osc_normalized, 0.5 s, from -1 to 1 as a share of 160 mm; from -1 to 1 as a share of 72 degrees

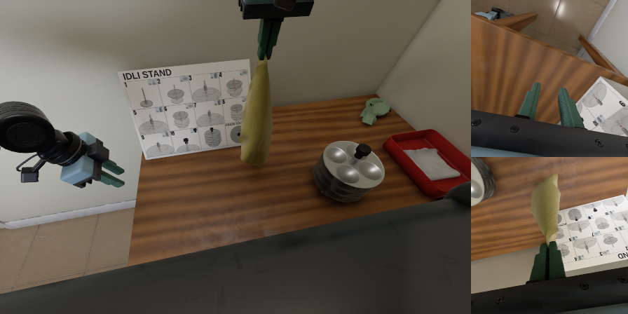R 525 -148 394, 21 1 -98, 1 100 1, 2. L 457 241 144, 5 -25 -97, 99 16 1, 30. Base. Camera 154 -14 565, 58 -12 -80, -20 -98 0

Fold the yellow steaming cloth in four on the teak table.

[0.000, 0.000, 0.000, 0.000, 0.000, 0.000, 0.91, 0.000, 0.000, 0.000, 0.000, 0.000, 0.000, 0.46, 0.000, 0.000, 0.000]
